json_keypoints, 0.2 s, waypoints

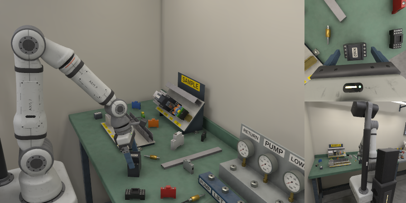R 409 -63 946, 23 -14 -96, -52 -86 0, 98. Base. Camera 24 -1026 1595, 41 84 -37, 90 -44 -1
{"arm": {"points": [381.2, -46.1, 1061.8, 439.3, -12.1, 946.1, 377.9, -113.4, 946.2]}, "base": [0.0, 0.0, 0.000]}

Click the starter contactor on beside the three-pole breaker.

{"arm": {"points": [386.2, -49.1, 1039.6, 444.3, -15.2, 923.9, 382.9, -116.4, 924.0]}, "base": [-0.1, 0.0, 0.000]}
